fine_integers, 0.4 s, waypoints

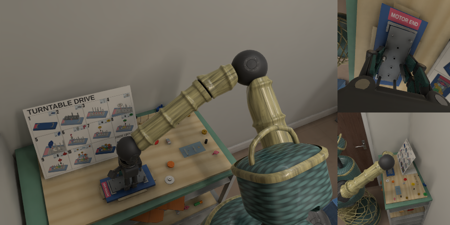R 506 213 56, 10 1 -99, 99 5 10, 56. Camera -80 359 1059, 63 -32 -71, -37 -92 8
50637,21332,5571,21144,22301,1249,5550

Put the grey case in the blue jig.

50502,21336,5429,21410,22577,614,4695
